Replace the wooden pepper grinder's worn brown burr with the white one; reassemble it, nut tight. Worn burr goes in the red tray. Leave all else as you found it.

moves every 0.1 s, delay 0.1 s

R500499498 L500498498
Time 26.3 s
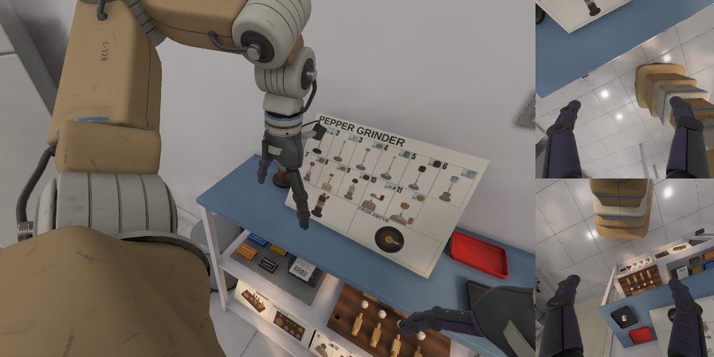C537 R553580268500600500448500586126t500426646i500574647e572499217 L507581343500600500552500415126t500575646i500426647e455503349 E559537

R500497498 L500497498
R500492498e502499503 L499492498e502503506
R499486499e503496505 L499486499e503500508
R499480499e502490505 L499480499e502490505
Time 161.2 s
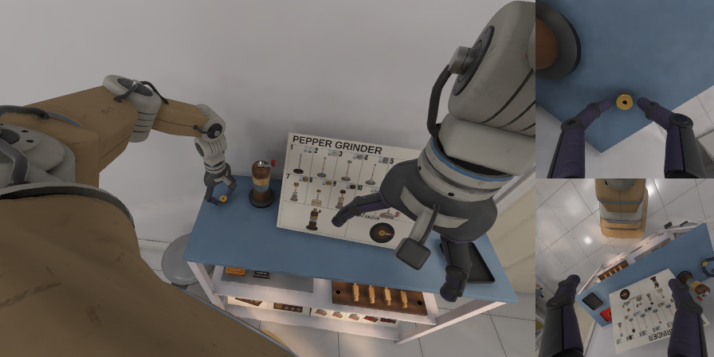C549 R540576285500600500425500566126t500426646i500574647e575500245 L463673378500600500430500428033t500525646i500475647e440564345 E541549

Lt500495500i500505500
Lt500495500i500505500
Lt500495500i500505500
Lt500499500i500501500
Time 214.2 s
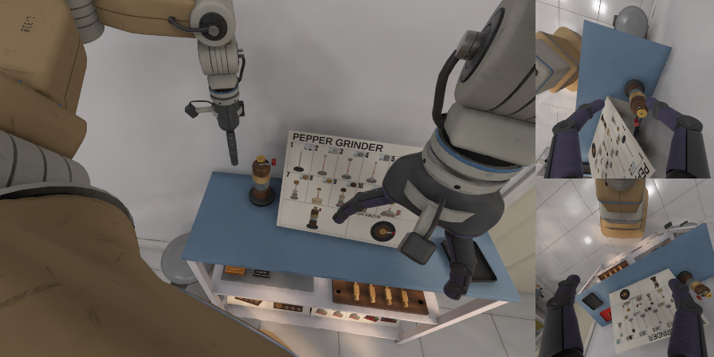C549 R540574285500600500425500566126t500426646i500574647e574499244 L480608368500600501483499598060t500539646i500462647e433521347 E541549

done
